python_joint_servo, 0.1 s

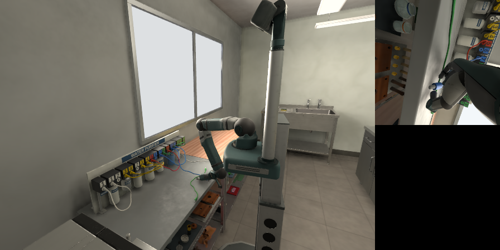R joints 30 91 124 -96 -68, 357 -202 5, 23 -78 -58, 95 31 -3, 25, tips 16 19 107, 16 75 108, 6 43 74. Torso joints 794. Base. Camera -6 1002 768, 37 -90 -25, -93 -37 -4
arm.servo_j([0.525, 1.587, 2.165, -1.678, -1.191])
arm.gripper.move(0.025)
arm.move_thumb(0.016, 0.019, 0.107)
arm.move_index(0.016, 0.075, 0.108)
arm.move_middle(0.006, 0.043, 0.074)
torso.move(0.794)
base.move(0.000, 0.000, 0.000)

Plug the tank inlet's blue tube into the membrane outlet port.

arm.servo_j([0.489, 1.558, 2.193, -1.628, -1.121])
arm.gripper.move(0.019)
arm.move_thumb(0.017, 0.023, 0.107)
arm.move_index(0.017, 0.071, 0.108)
